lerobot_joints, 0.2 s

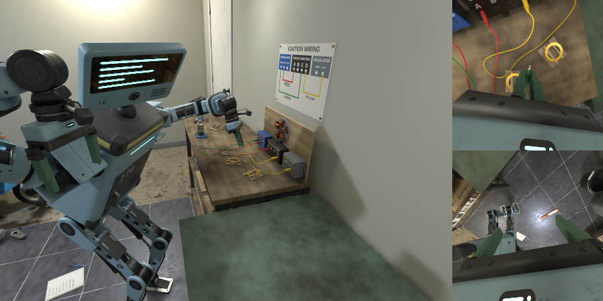R joints 63 135 7 123 -32 101 -152, 240 -359 332, 0 0 -100, 0 -100 0, 110. L joints 119 65 -74 117 83 -90 45, 514 312 130, 34 -4 -94, -10 -99 1, 11. Torso joints 362. Base. Camera 647 -702 575, -18 88 -43, 98 20 -1
{"right_j1.pos": 62.7, "right_j2.pos": 134.6, "right_j3.pos": 7.4, "right_j4.pos": 123.2, "right_j5.pos": -32.5, "right_j6.pos": 100.5, "right_j7.pos": -151.8, "right_grip.pos": 100, "left_j1.pos": 119.1, "left_j2.pos": 64.6, "left_j3.pos": -73.5, "left_j4.pos": 116.8, "left_j5.pos": 82.6, "left_j6.pos": -89.8, "left_j7.pos": 45.3, "left_grip.pos": 10, "t1.pos": 361.8, "forward.pos": 0.0, "left.pos": 0.0, "turn_left.pos": 0.0}

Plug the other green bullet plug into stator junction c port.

{"right_j1.pos": 62.7, "right_j2.pos": 134.7, "right_j3.pos": 7.5, "right_j4.pos": 123.1, "right_j5.pos": -32.4, "right_j6.pos": 100.6, "right_j7.pos": -151.8, "right_grip.pos": 100, "left_j1.pos": 120.7, "left_j2.pos": 61.7, "left_j3.pos": -77.2, "left_j4.pos": 111.3, "left_j5.pos": 79.5, "left_j6.pos": -89.6, "left_j7.pos": 51.7, "left_grip.pos": 0, "t1.pos": 361.0, "forward.pos": -0.1, "left.pos": 0.0, "turn_left.pos": 0.0}
